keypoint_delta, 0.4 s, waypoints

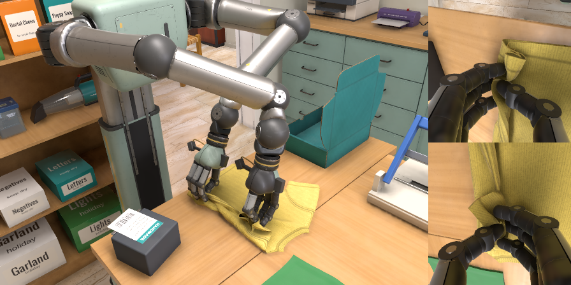R 60 669 710, -19 97 -17, 69 26 68, 0, tips 0 -4 141, 23 2 144, 0 13 147, -23 2 144. L -83 677 827, -34 87 -36, 64 50 59, 0, tips 0 5 142, 23 -2 143, 0 -12 147, -23 -3 144. Base. Camera 706, -4 52 85, 100 7 0

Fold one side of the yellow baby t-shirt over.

R494499495507504506516504515t500489504i500509503m500498499r500510503 L494495493519511520507507508t500510503i500491503m500499499r500490503 B500500500
